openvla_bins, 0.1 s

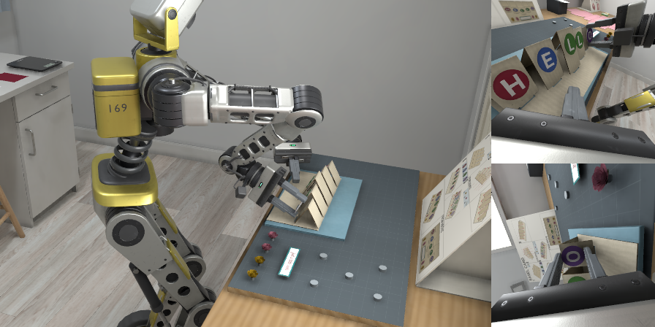R 135 109 1485, 81 57 -17, -44 76 47, 41. L 148 44 1689, 6 79 -61, -100 1 -8, 0. Base. Camera 817, 3 -90 -44

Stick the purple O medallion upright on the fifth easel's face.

128 128 128 128 128 128 85 128 128 128 128 128 128 0 128 128 128
